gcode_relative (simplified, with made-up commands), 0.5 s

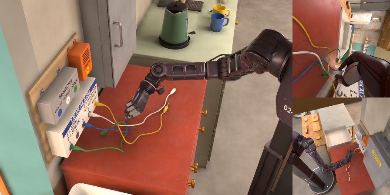R 295 -537 101, 62 -48 -62, 61 79 0, 5, tips 13 27 103, 14 52 104, 5 37 62, -9 34 55, -18 33 49. Base. Camera 840 211 991, -49 -57 -66, -76 65 0

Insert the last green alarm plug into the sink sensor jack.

G91 G1 X3.8 Y-7.4 Z-37.2 A1.1 B0.9 C5.8 S9.8
M100 (thumb) -0.8 -4.1 1.2
M100 (index) -0.9 2.9 1.2
M100 (little) -0.3 0.0 1.2
